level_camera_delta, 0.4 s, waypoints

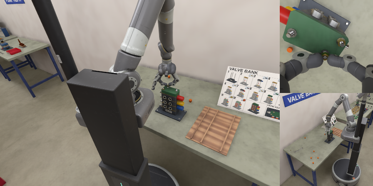R 111 644 945, 0 100 0, -97 0 22, 6, tips 0 -18 158, 30 95 176, 0 11 160, -30 96 176. Base. Camera 860, -7 59 81, 99 12 0

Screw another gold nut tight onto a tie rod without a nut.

R500502502500580500494t500504497i500500500m500493496r500501500 B500500500
